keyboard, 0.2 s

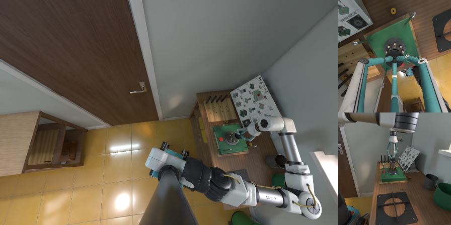R 537 920 187, -1 100 0, -72 0 -69, 11, tips 0 -12 198, 10 6 199, -10 6 199. Base. Camera 1136, -1 93 37, 100 1 0

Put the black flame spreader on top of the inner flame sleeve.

> f12 s1 x11 index 1 -1 0 middle -1 -2 -1
